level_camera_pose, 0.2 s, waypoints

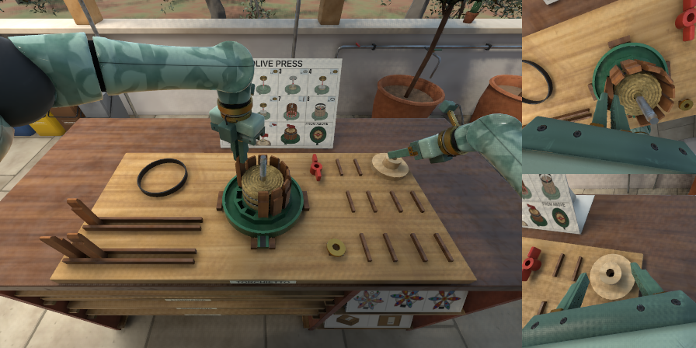R 421 439 487, -25 77 60, 92 0 38, 75. L -51 374 395, 0 100 0, 86 0 -50, 8. Base. Head 0 48. Camera 553, 0 74 67, 100 0 0
R605610372475577560592500538075 L487593349500600500586500450008 B500500500 E500500

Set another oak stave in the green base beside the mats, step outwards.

L487594349500600500586500450000
